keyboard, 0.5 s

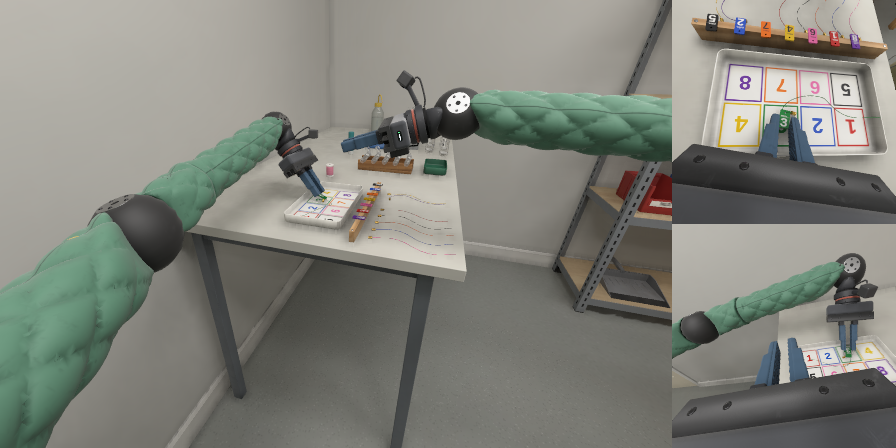R 26 140 609, -92 31 22, 23 0 97, 13. L -53 313 796, 55 78 -29, -47 0 -88, 14. Camera 345, 0 47 88, 100 0 0

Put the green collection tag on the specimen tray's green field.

L> f3 i1 j2 x4
